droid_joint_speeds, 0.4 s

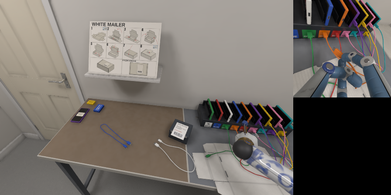R joints 88 82 85 126 31 -73 2, 559 -301 119, 69 -54 -48, -62 -78 -2, 13, tips 0 28 101, 7 3 144, -6 4 144. Torso joints 531. Base. Camera 26 166 720, 79 13 -60, 17 -99 0

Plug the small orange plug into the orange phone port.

[-0.42, 0.19, -0.29, -0.35, -0.79, -0.50, 0.35, 1.00, 0.000, 0.000, 0.000, 0.000, 0.000, 0.000, 0.000, 0.000, 0.000, 0.008, 0.000, 0.000, 0.000]
